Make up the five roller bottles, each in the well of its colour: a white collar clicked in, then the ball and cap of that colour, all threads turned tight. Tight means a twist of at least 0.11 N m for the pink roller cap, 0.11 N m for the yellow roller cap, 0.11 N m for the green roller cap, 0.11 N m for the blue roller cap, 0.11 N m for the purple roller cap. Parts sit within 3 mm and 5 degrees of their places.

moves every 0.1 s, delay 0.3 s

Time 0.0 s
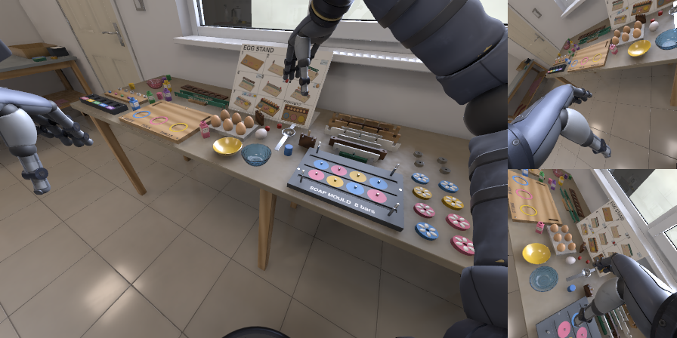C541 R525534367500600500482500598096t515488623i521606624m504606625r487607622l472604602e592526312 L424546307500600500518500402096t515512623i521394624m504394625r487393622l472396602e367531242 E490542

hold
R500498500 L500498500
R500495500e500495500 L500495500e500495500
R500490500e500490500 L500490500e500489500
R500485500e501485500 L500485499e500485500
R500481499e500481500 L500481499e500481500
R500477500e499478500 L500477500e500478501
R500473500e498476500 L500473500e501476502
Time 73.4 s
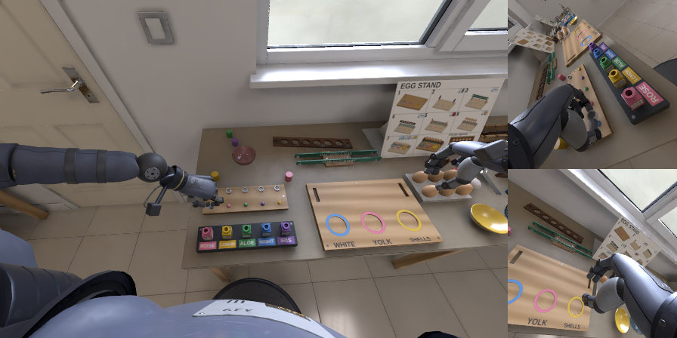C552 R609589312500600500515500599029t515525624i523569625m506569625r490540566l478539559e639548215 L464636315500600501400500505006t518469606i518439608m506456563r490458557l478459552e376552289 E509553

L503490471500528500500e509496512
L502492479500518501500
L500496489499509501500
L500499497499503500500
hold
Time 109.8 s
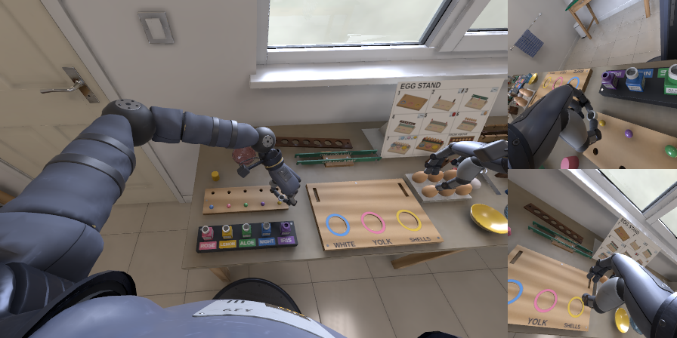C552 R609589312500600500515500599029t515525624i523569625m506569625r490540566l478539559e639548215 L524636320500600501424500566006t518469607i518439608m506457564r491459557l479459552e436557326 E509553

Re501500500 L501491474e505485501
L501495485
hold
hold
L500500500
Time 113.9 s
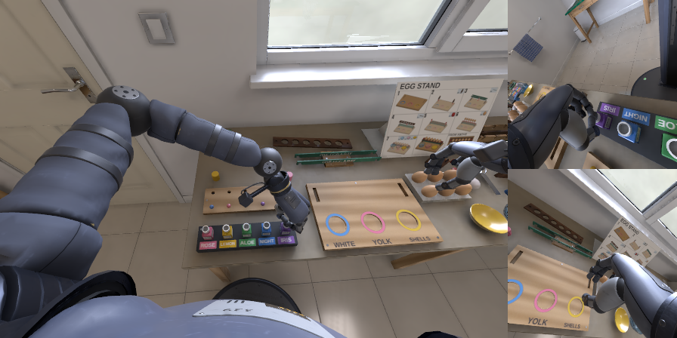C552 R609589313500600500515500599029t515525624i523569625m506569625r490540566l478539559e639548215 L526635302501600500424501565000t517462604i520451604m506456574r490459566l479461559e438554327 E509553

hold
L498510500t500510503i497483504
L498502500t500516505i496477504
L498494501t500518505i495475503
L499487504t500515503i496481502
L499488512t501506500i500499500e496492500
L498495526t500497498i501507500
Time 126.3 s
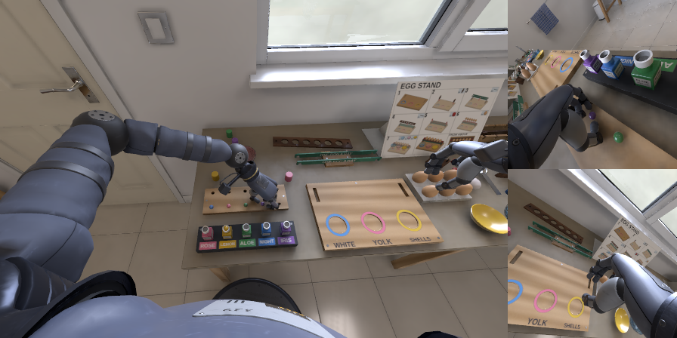C552 R609589312500600500515500599029t515525624i523569625m506569625r490540566l478539559e639548215 L508650325500600500410500544014t517473606i518433607m506457574r490460566l478461560e422564322 E509553

hold
Li500505500
Lt500499500
Lt500499500i500505500
Lt500497500i500505500
Lt500501500i500501500
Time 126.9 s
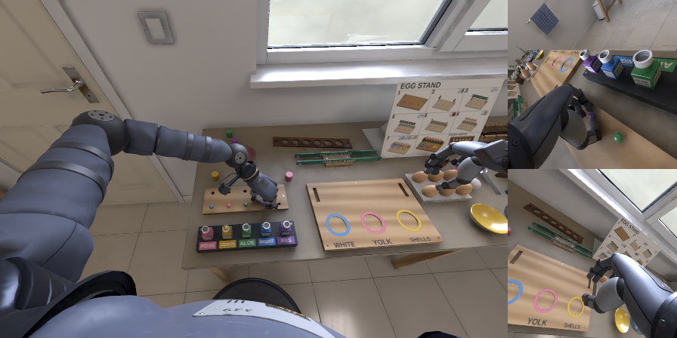C552 R609589312500600500515500599029t515525624i523569625m506569625r490540566l478539559e639548215 L508650325500600500410500544006t517468606i518439608m506457574r490460566l478461560e422564322 E509553

Lt501498498i501502498m500500499r500500499l501500499
Lt501495497i501505497m500500497r500500497l501500497
Lt501492496i501507496
Lt500494498m500500497r500500497
Lt500493498i501507497m500500497r500500497l501499497
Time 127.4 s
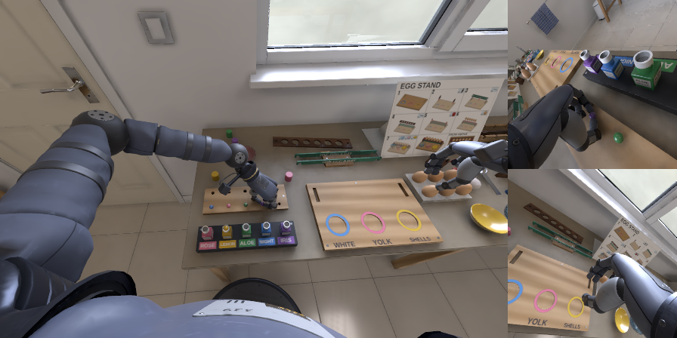C552 R609589312500600500515500599029t515525624i523569625m506569625r490540566l478539559e639548215 L508650325500600500410500544004t518468606i519441607m506457573r490460565l479461559e422564322 E509553

Lm500500497
Lt501493497m500500497r500500497
Li501507497m500500497r500500497l500500498
hold
L500498500m500500497r500499497l500500498
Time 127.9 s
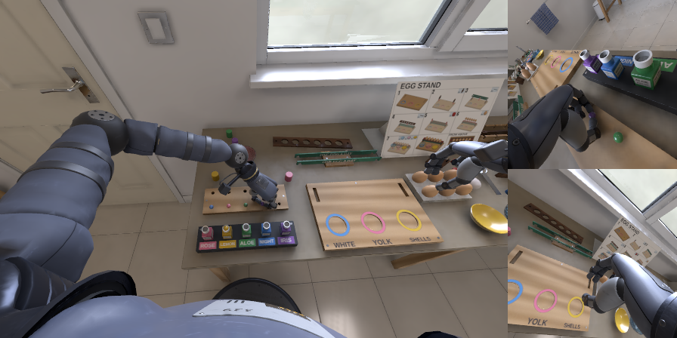C552 R609589312500600500515500599029t515525624i523569625m506569625r490540566l478539559e639548215 L508650325500600500410500544002t517466606i518442607m507457568r490460561l479460555e422564322 E509553

L500491500
L500483500
L502474496m500499498r500499499l500499499e497479502
L507467490
L514468480
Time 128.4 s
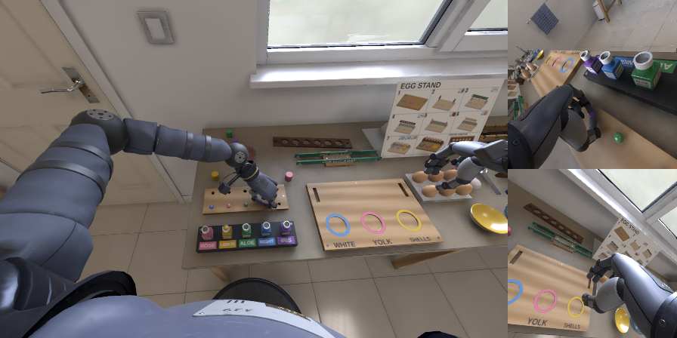C552 R609589312500600500515500599029t515525624i523569625m506569625r490540566l478539559e639548214 L508648325500600500410500544002t518466606i518442608m507457564r490459557l479460552e421562322 E509553

L522476468i502508496r499499499l500499499
L527483461e526477507
L528487460e533473507
L523490466e530477505
Re500502500 L517492475e524485503
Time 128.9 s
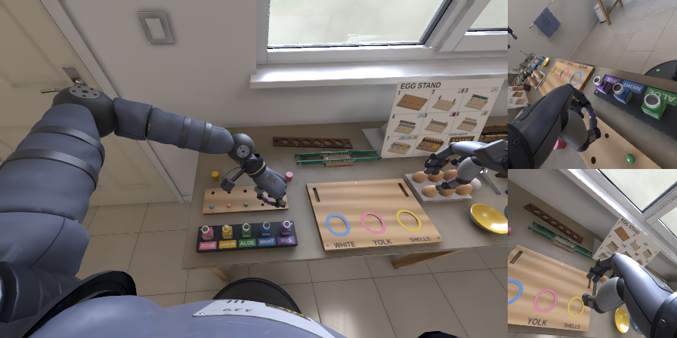C552 R609589312500600500515500599029t515525624i523569625m506569625r490540566l478539559e639548215 L516633315500600500410500544002t518466606i519442608m507456563r490458556l478459551e427549325 E509553

L510495485
L503498494
hold
hold
L500500500
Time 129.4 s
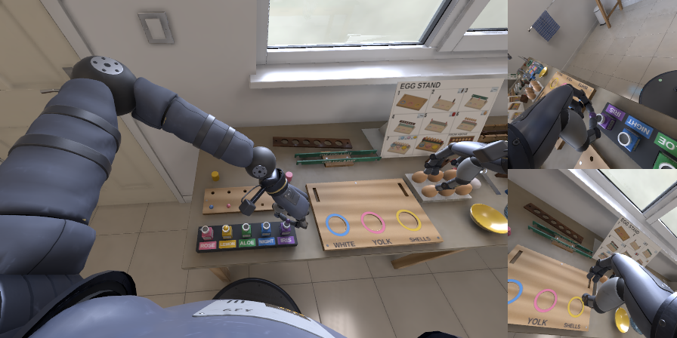C552 R609589312500600500515500599029t515525624i523569625m506569625r490540566l478539559e639549215 L526628301499600500410499544002t518466606i519442608m507456563r490458556l478458551e438540326 E509553

L500504501
L499510503
L499513503
L499512502
L500508500
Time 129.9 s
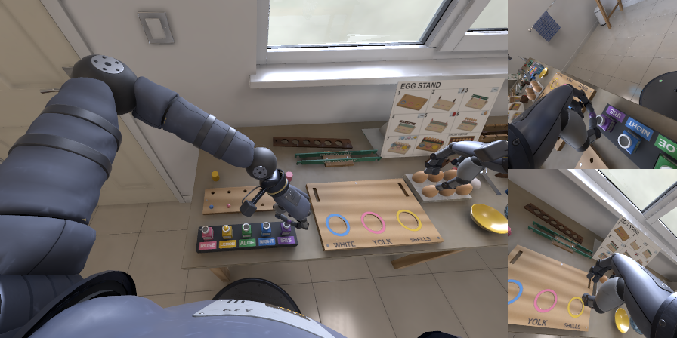C552 R609589312500600500515500599029t515525624i523569625m506569625r490540566l478539559e639549215 L526630301500600500410500544002t518466606i519442608m507456563r490458556l478458551e438542326 E509553

hold
hold
hold
L499500500t501495498i500506497r500499500
L499499500t500498499i500502499
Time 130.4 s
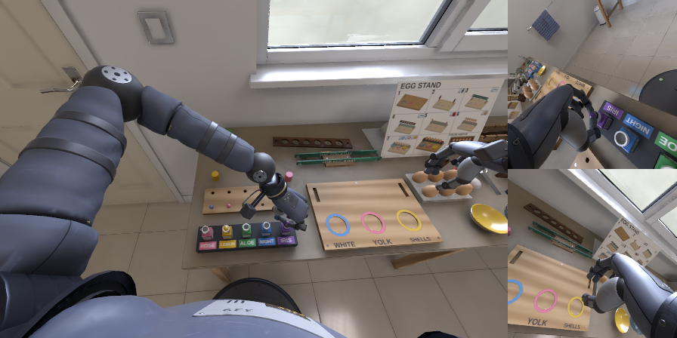C552 R609589312500600500515500599029t515525624i523569625m506569625r490540566l478539559e639549215 L526634302500600500410500544002t518466606i519442607m507456563r490458556l478458551e438545326 E509553

L500497501t500501500i500499500r500501500
L500494500t500502500i501498500r500501500
L499492500t500504501i500497500
L499492500t500504500i500497500
L500495500
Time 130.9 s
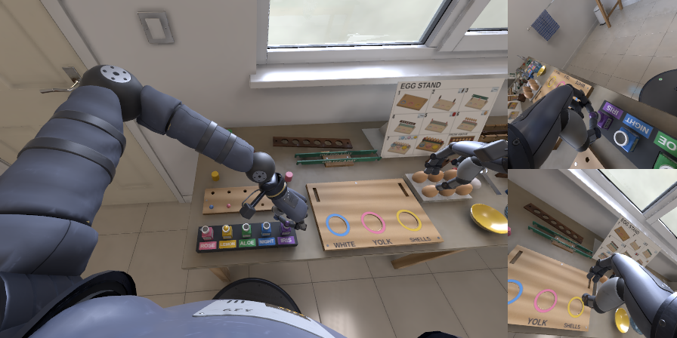C552 R609589312500600500515500599029t515525624i523569625m506569625r490540566l478539559e639549215 L525633302500600500410500544004t518467606i519441608m507456563r490458556l478458551e438544326 E509553

Lt500501500i499497500m500501505r500501502l500501503
Lm500501506r500501506
Lm500500506l501502506
Lt500496500i500505500m500500508r500500508l501502507
Lt500494500
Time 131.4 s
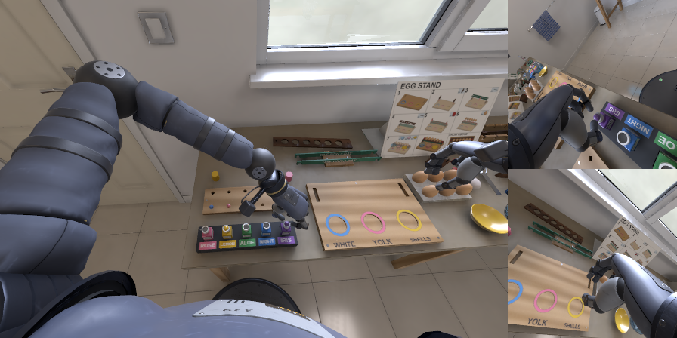C552 R609589312500600500515500599029t515525624i523569625m506569625r490540566l478539559e639549215 L525630302500600500410500544010t518471607i519436608m507456565r490459557l478459552e437543326 E509553

L499501500i500505500
L500502500i500505500r500500501
L500502500i501505500
L500502500t500499500i501505500
L500502500t500498500i501505500
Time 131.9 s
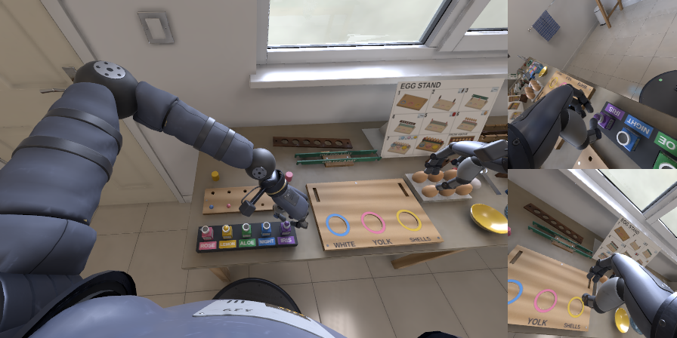C552 R609589312500600500515500599029t515525624i523569625m506569625r490540566l478539559e639549215 L525631302500600500410500544002t518466607i518441608m507457574r490459566l479461560e437543326 E509553

L500506500t500497500i500504500
L499511500t500496500e503502501
Re500501500 L498516500t500497498i500504498m500500499e505506501
L498518500m500500498r500500499l500499499
L498518500r500500498l500499498
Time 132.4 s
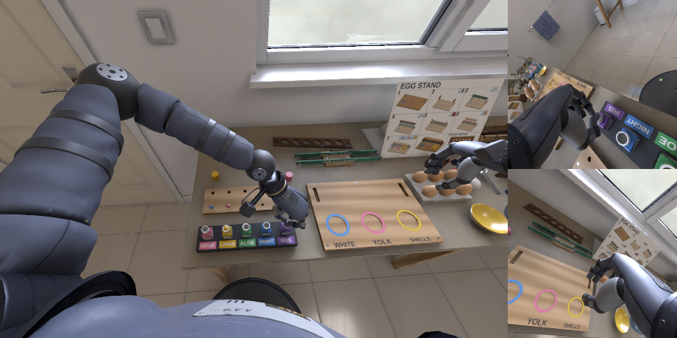C552 R609590312500600500515500599029t515525624i523569625m506569625r490540566l478539559e639548215 L526632302500600500410500544000t518464607i519447608m507457574r490460566l479461560e438544326 E509553

Lm500500498
hold
hold
L498507500t500498501i500503501
L497498500t500502502i499496502m499500501
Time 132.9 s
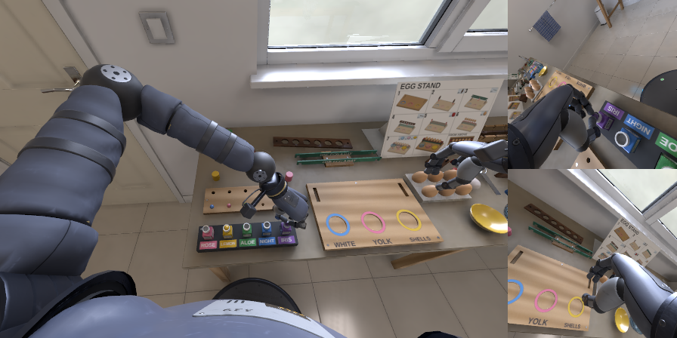C552 R610589313500600500515500599029t515525624i523569625m506569625r490540566l478539559e639549215 L526633302501600500410501544000t518464604i519447605m507456572r490460564l478461558e439545327 E509553

L496490502t500508503i498487503m499500502r500500501l500500501
L493484505500501500500t500509502i498485502r500500502
L481487513500504499500m500500502
L468494522500506500500t500503500l501500501e460511493
Re500499500 L461500527500507500500e459512491
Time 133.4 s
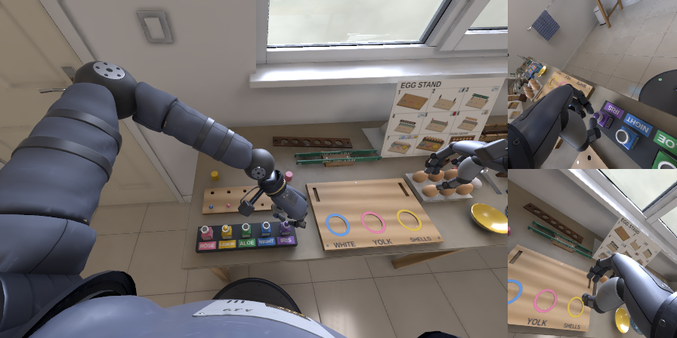C553 R609589312500600500515500599029t515525624i523569625m506569625r490540566l478539559e638549214 L524629302500600500410500544008t517470607i518438608m506457573r490460565l478461559e435543326 E509553

L460503529500508500500e463515490
L461509528500509500500e468515489
L463516525500509500500e476517490
L471524521500509500500e488518494
L479532516500507501500
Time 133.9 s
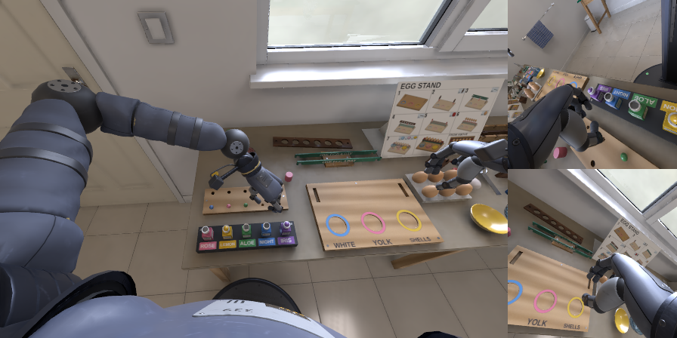C552 R609589312500600500515500599029t515525624i523569625m506569625r490540566l478539559e639549215 L504630316500600500417500556013t518473607i517433608m506457575r490460566l479461559e415551321 E509553

L489529509501505501500
L496521503501503500500
L499511500
hold
hold
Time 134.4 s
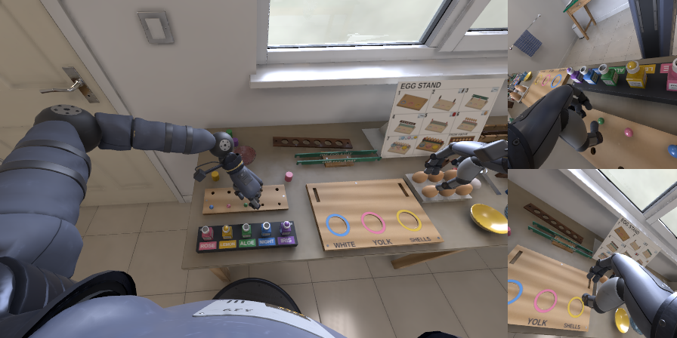C553 R609590312500600500515500599029t515525624i523569625m506569625r490540566l478539559e639549214 L494644323500600500424500565013t518473607i517433608m506457575r490460566l479461559e412560318 E509553

hold
L500507502
L499513503
L499514502500501501500
L500512501
L500507500500500500500
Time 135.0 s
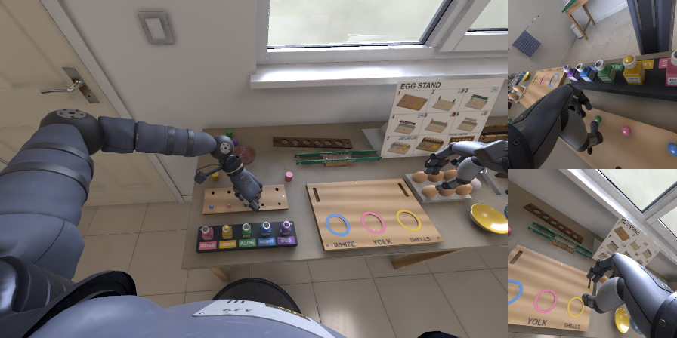C552 R609589312500600500515500599029t515525624i523569625m506569625r490540566l478539559e639549215 L494646324500600500424500565013t518473607i517433608m506457575r490460566l479461559e412563319 E509553

hold
hold
Lt500495500i500505501
hold
hold
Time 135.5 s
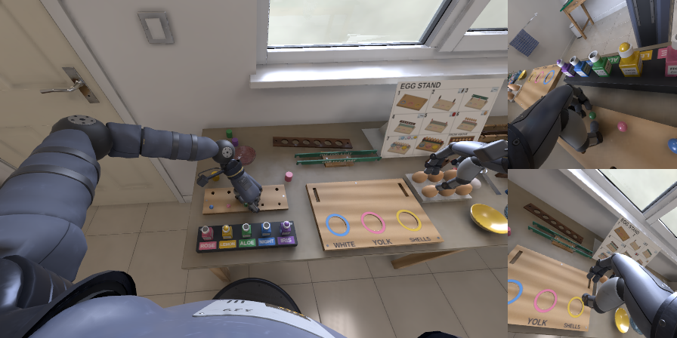C552 R609589312500600500515500599029t515525624i523569625m506569625r490540566l478539559e639549215 L494650324500600500425500566013t517473607i517433607m506457575r490460566l479461559e414565319 E509553

Lt500498500i501505500
Li501505500
Lt500498500i500501500
Lt500500499i500503498m500500499r500500499
Lt500498497i500504497m500500497r500500497l500500498
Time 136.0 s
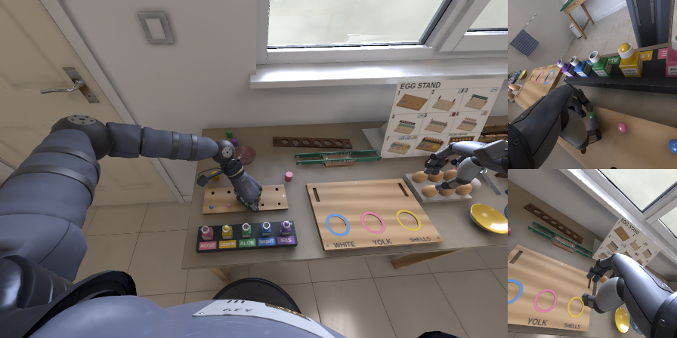C552 R609590312500600500515500599029t515525624i523569625m506569625r490540566l478539559e639549215 L494650324500600500425500566006t517468607i518438609m506457575r490460566l479461559e413565319 E509553

L500501500t501495496i501507496
Lt501495497i501506497m500500497r500500497l501500497
Lt501494498i501507498m500500497r500500497
Lm500500497r500500497l501500498
Lt500494498m500500497r500500497l500500498
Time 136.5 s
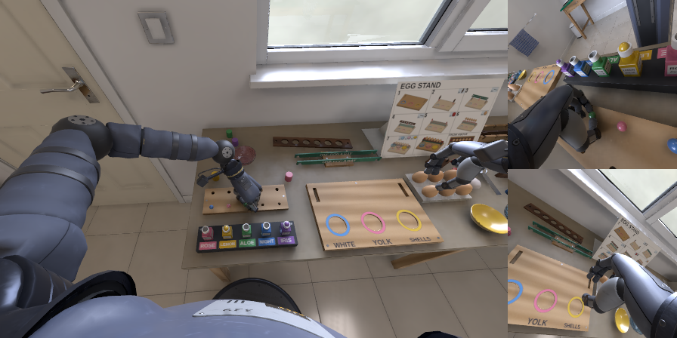C552 R609590312500600500515500599029t515525624i523569625m506569625r490540566l478539559e639549215 L493651324500600500425500566002t518466605i518442606m506457572r490460563l479461557e414565319 E509553

Lm500500497r500500497l500500498
L500499500
L500498500m500500497r500499497l500499498
L500492500e499493501
L500484500m500500497l500499498e497487501
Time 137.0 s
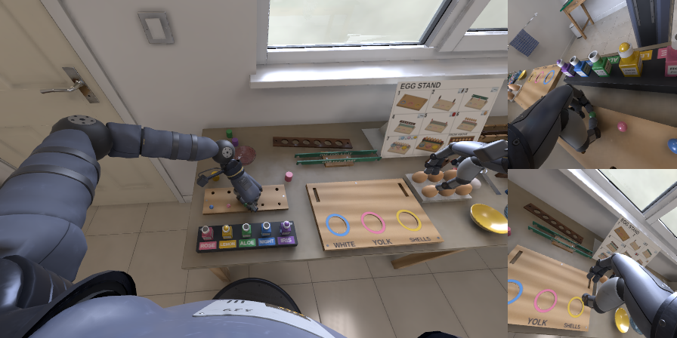C552 R609590312500600500515500599029t515525624i523569625m506569625r490540566l478539559e639549215 L494650324500600500425500566002t517466606i518442608m506456567r490460559l479460554e414565319 E509553

L500476497e495486500
L500469492m500499498r499499499l500499499e492481499
L501468482
L503474467
L503482458m500499500r500499499
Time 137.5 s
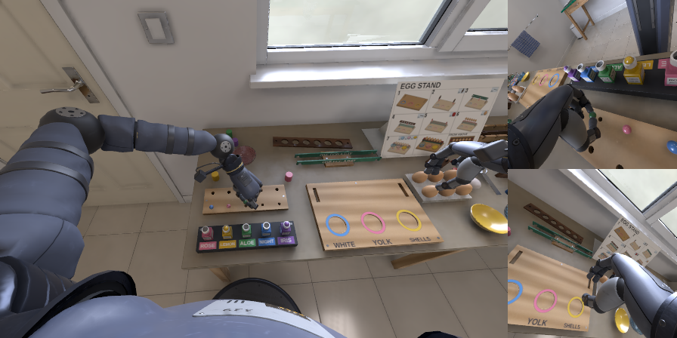C552 R609590312500600500515500599029t515525624i523569625m506569625r490540566l478539559e639549214 L494640323500600500425500566002t517466606i518442608m506456563r490459557l479459552e411558319 E509553

L503486457e497486499
L503488464e500486500
L502492474
L501496484
hold
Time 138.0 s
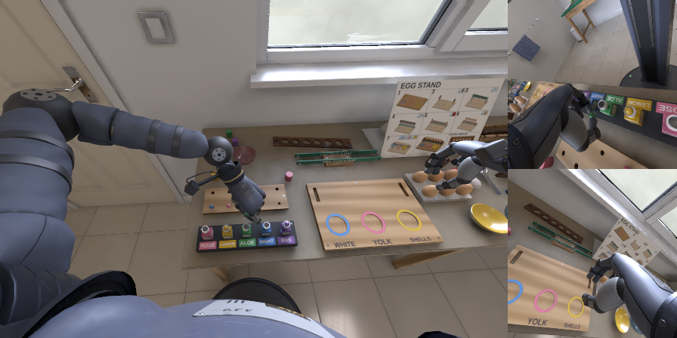C552 R609589312500600500515500599029t515525624i523569625m506569625r490540566l478539559e639549215 L495629303500600501425499566003t517466606i518442608m506455563r490458556l478458551e408549318 E509553

hold
hold
hold
L499506501
L499513502
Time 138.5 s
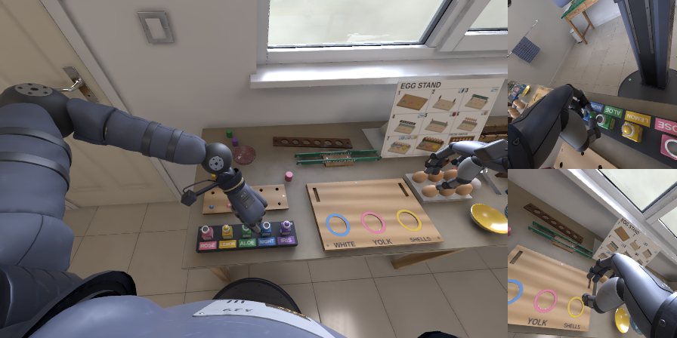C552 R609589312500600500515500599029t515525624i523569625m506569625r490540566l478539559e639549215 L496628299500600500425500566003t517466606i518442608m506455563r490458556l478458551e408548318 E509553

L499513501
L500510501
L500505500
hold
hold
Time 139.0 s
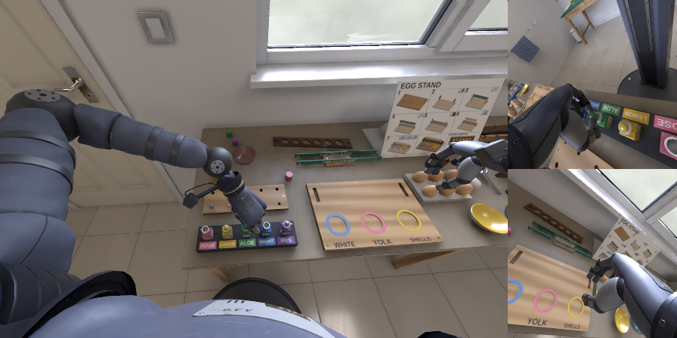C552 R609589312500600500515500599029t515525624i523569625m506569625r490540566l478539559e639549214 L496633299500600500425500566003t517466606i518442608m506455563r490458556l478458551e409552318 E509553

hold
Lt501497499i501504498
L500499500t500501500i500501500
L500496500t500502500i500499500
L500494500t500503500i500497500
L499493500t500504501i500496500
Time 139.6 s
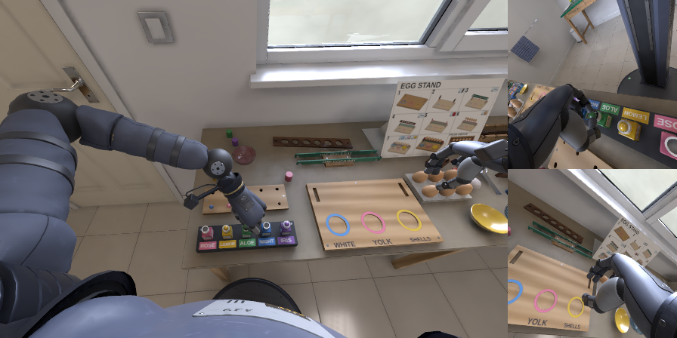C552 R609589312500600500515500599029t515525624i523569625m506569625r490540566l478539559e639549215 L495634299500600500425500566003t518466606i518442608m506455563r490458556l478458551e409552318 E509553

L499492500t500503500
Lt500501500i499497500m500501504r500502502l500501502
Lm500501506r500502506l500501503
Lm500500506
Lm500500506l501501505
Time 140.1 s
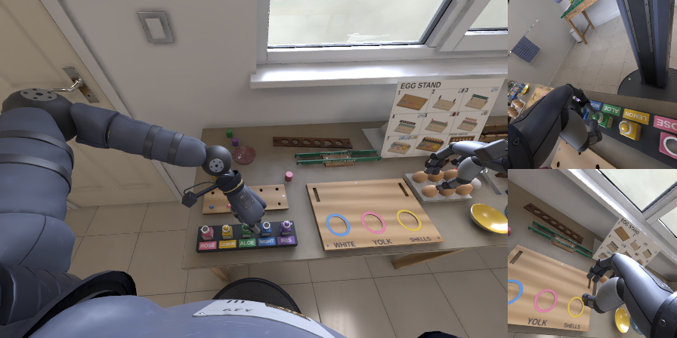C552 R609589312500600500515500599029t515525624i523569625m506569625r490540566l478539559e639549215 L495630299500600500425500566010t518471606i518437608m506455563r490458556l478458551e408550317 E509553

Lt500496500i501504500m500501506r500500505l501502506
Lt500495500i501505500
L500501500i501505500
Li500505500e501498501
L500502500i500505500
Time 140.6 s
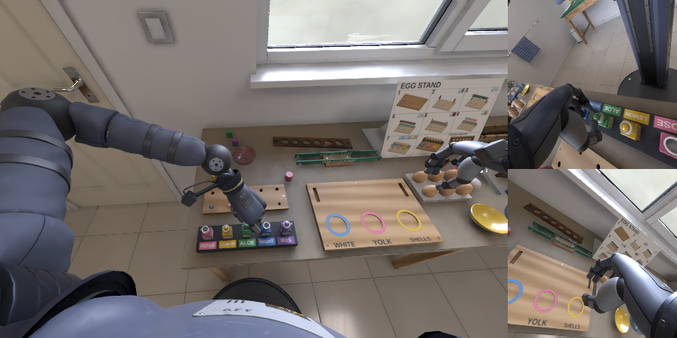C552 R609589312500600500515500599029t515525624i523569625m506569625r490540566l478539559e639549215 L495630299500600500425500566007t518469606i518437608m506456573r490460564l479461558e408550317 E509553

Lt500499500i501505500
L500502500t500498500i501505500
L500506500t500497500i501505499
L500511500t500496500
L499515500t500497498i500503499l500499499
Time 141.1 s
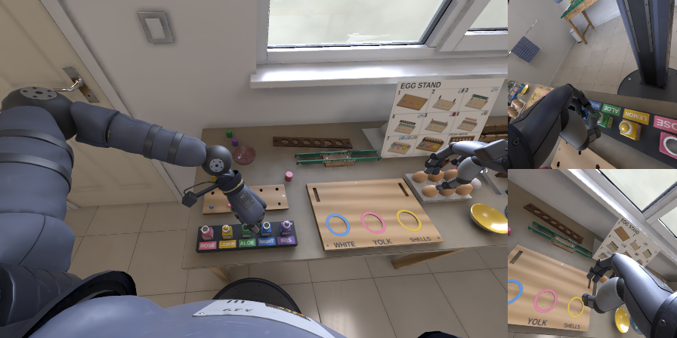C552 R609589312500600500515500599029t515525624i523569625m506569625r490540566l478539559e639549215 L495631299500600500425500566000t518465606i519445608m506457574r490460566l479461560e408550318 E509553

L499517500m500500499r500500499
Lt501496499i500503500m500500498r500500498l500499498
L498515500m500500497
hold
Lt501495500i501504501m500500498r500499498l501500498
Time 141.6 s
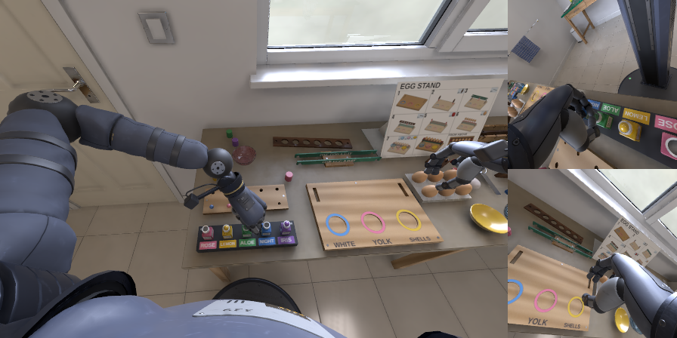C552 R609589313500600500515500599029t515525624i523569625m506569625r490540566l478539559e639549215 L496634300500600500425500566000t517464603i520449604m506457574r490460565l479461559e409552319 E509553

L498513500
L498506500t500498501i499500502m500500501r500500499l501500500
L498497500t499505504i498492504m500500502r500500502l500500502e500495500
L497488503500501500500t500510504i498484504m500500504r500501503e496490499
L494483507500502499500t500511504i498484503m500500502r500500502
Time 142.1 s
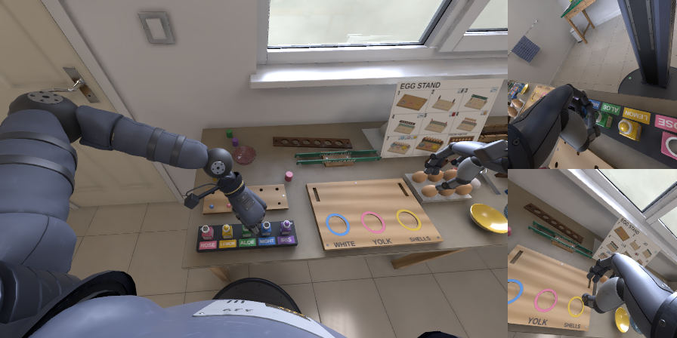C552 R609589312500600500515500599029t515525624i523569625m506569625r490540566l478539559e639549215 L496633300500600500425500566000t518462603i521450603m506457571r490459562l479460557e408552318 E509553

L485488520500504500500t500506501i498491501m500500502r500500502l500501501
L477496533500507500500i499497500r500500501
L473505539499510500500t500501499
L473514538500511500500e497508498
L479526530500511500500e504512502
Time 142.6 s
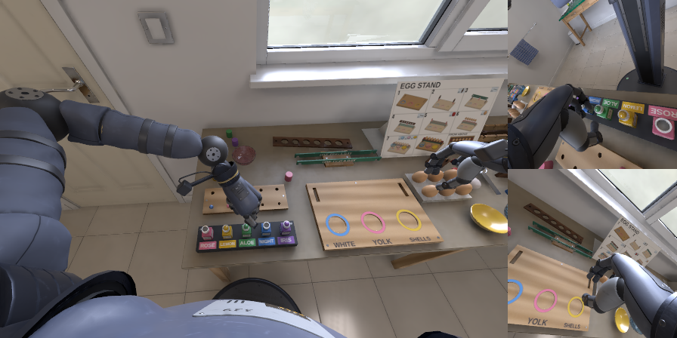C552 R609589312500600500515500599029t515525624i523569625m506569625r490540566l478539559e639549215 L489628308500600500429500571013t517473607i517433608m507457574r490460566l479461559e403550315 E509553

L486533521500510500500e510516505
L492531511500507501500
L497523504501504501500
L499512501
hold
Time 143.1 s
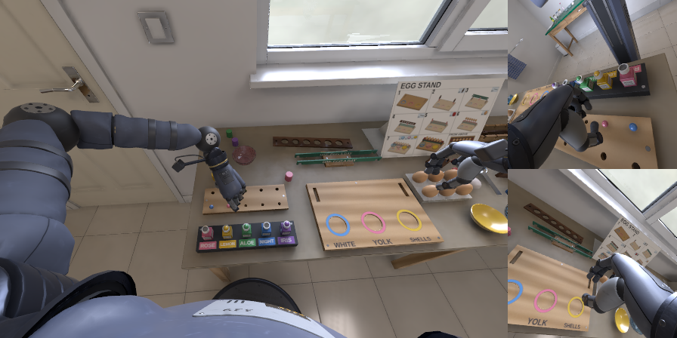C552 R609589312500600500515500599029t515525624i523569625m506569625r490540566l478539559e639549214 L479641322500600499443501582014t518473606i517433608m507457575r490460566l479461559e405557316 E509553

L500500500
hold
L500501500
L500507501
L500513501
L500514500
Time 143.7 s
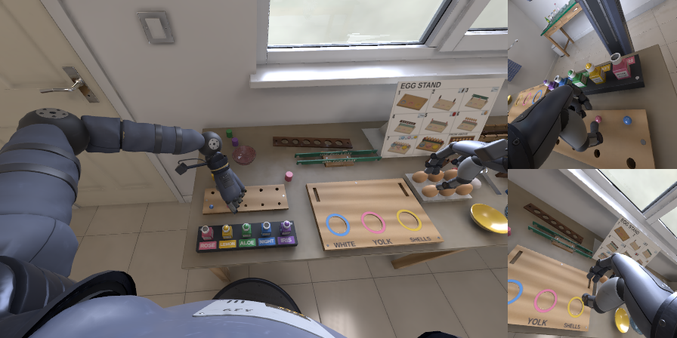C552 R609589312500600500515500599029t515525624i523569625m506569625r490540566l478539559e639549215 L479644322500600500444500583014t518473606i517433608m507457575r490460566l479461559e406559316 E509553

L500512500
L500507500500500499500
hold
hold
hold
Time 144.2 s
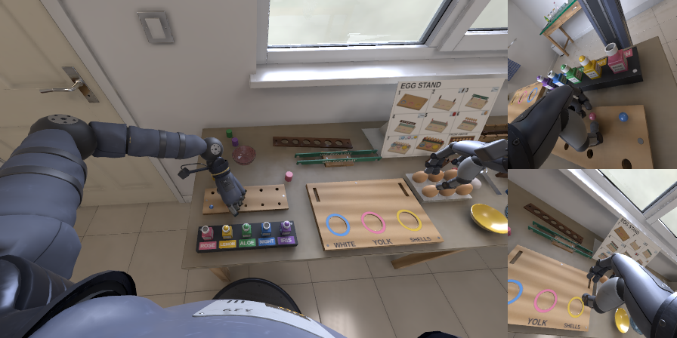C552 R609589312500600500515500599029t515525624i523569625m506569625r490540566l478539559e639549215 L479650323500600500444500583013t518473606i517433607m507457575r490460566l479461559e408563316 E509553

Lt500495500i500504501
hold
Li500505500
Li501505500
Lt500501500i501505500
Lt500504500i501505500
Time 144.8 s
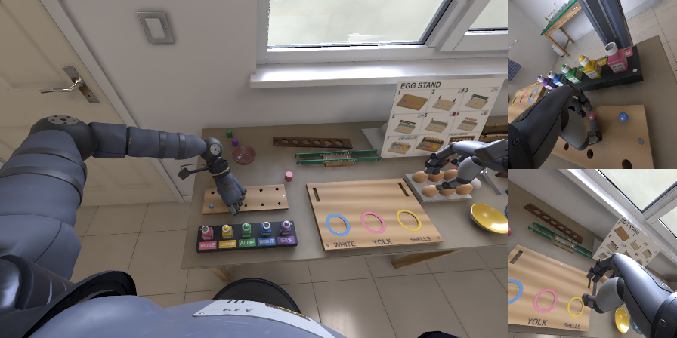C552 R609589312500600500515500599029t515525624i523569625m506569625r490540566l478539559e639549215 L479650323501600500444500583008t518469606i518436608m507457575r490460566l479461559e407563316 E509553

Li500505500
Li500505500
Lt500497499i500501499m500500499
Lt500493498i500502498m500500497r500500498l500499498
Lt501491497i501505497r500500497l501500497
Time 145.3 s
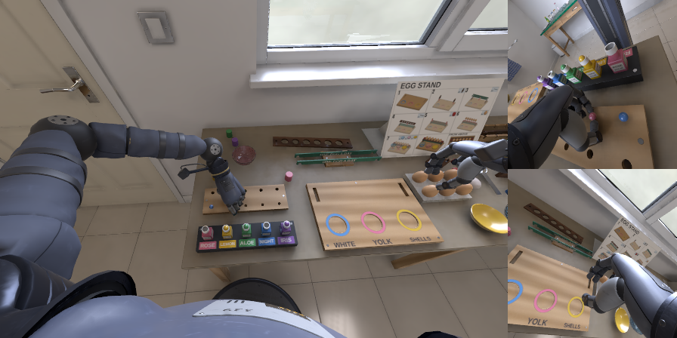C552 R609589312500600500515500599029t515525624i523569625m506569625r490540566l478539559e639549215 L479650323501600500444500583008t517472606i518443608m507457575r490460566l479461559e407563316 E509553

Lm500500497l501499497
Lt500494498i501507497m500500497r500500497l501499497
Lt500494498i501508497m500500497r500500497
Lm500500497l500500498
Lm500500497r500500497l500500498
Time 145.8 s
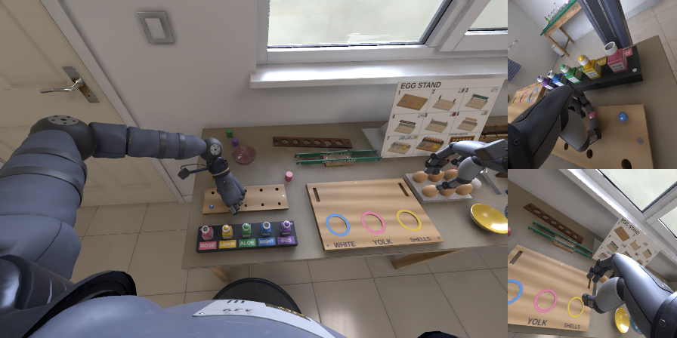C552 R609589312500600500515500599029t515525624i523569625m506569625r490540566l478539559e639549215 L479650323500600500444500583002t518467606i518442607m507457571r490460563l479460556e407563316 E509553

L500500500
L500498500m500500497r500499497l500499498
L500492500
L500482500m500500497l500499498
L499471498m500499498r499499498e494483499
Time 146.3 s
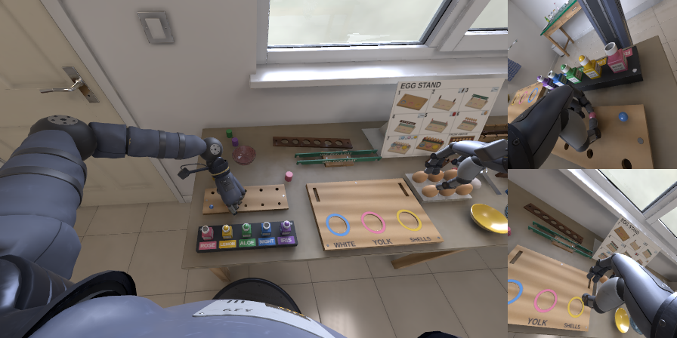C552 R609589312500600500515500599029t515525624i523569625m506569625r490540566l478539559e639549215 L479650323500600500444500583002t518467606i518443608m507457566r490460559l479460553e407563316 E509553

L497461495e488476496
L491462483e480477490
L484473467i502508495m500499499r500498499e472482483
L479484457
L478491454
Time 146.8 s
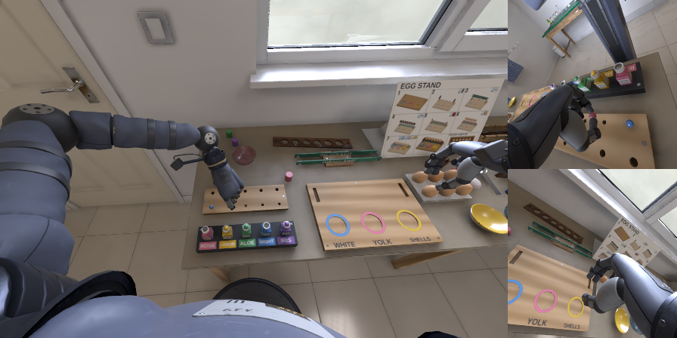C553 R609590312500600500515500599029t515525624i523569625m506569625r490540566l478539559e639549214 L477634319501600500444500583003t518467606i518443608m507456563r490458556l478459551e401554313 E509553

L481495460
L486497471
L492498483
L497499493
hold
